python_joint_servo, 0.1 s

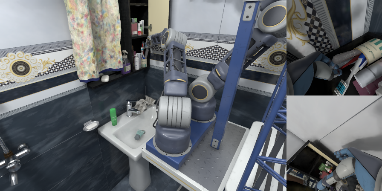R joints -4 -39 -29 98 2 38 82, 446 -339 1690, 93 36 -1, 34 -90 -25, 81, tips 13 -10 103, 18 89 104, 3 90 105, -11 90 102. L joints -59 50 -31 58 39 6 -86, 812 -379 1315, 89 9 -45, -13 99 -6, 0, tips 14 -31 105, 14 -47 106, 5 -37 57, -8 -35 51. Torso joints 694. Camera -48 578 1572, 60 -65 -47, -75 -67 -2
right.servo_j([-0.068, -0.683, -0.506, 1.702, 0.031, 0.665, 1.427])
right.gripper.move(0.081)
right.move_thumb(0.013, -0.010, 0.103)
right.move_index(0.018, 0.089, 0.104)
right.move_middle(0.003, 0.090, 0.105)
right.move_ring(-0.011, 0.090, 0.102)
left.servo_j([-1.022, 0.874, -0.546, 1.013, 0.685, 0.109, -1.504])
left.gripper.move(0.000)
left.move_thumb(0.014, -0.031, 0.105)
left.move_index(0.014, -0.047, 0.106)
left.move_middle(0.005, -0.037, 0.057)
left.move_ring(-0.008, -0.035, 0.051)
torso.move(0.694)

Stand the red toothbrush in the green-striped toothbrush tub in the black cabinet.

left.servo_j([-1.027, 0.876, -0.553, 1.010, 0.686, 0.112, -1.499])
left.gripper.move(0.012)
left.move_thumb(0.014, -0.020, 0.105)
left.move_index(0.013, -0.059, 0.105)
left.move_middle(0.005, -0.037, 0.058)
left.move_ring(-0.008, -0.035, 0.052)
